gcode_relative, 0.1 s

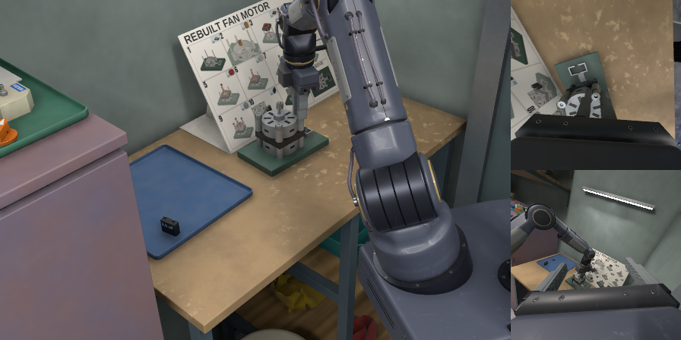R 348 -121 489, 55 83 -7, 78 -48 39, 110. L 553 205 114, -1 0 -100, -99 -11 1, 16. Base. Camera -668 588 857, 80 -18 -58, -25 -97 -5

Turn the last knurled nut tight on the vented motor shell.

T2 G91 G1 X0.0 Y0.0 Z0.0 A0.2 B0.0 C-11.7 S10.3
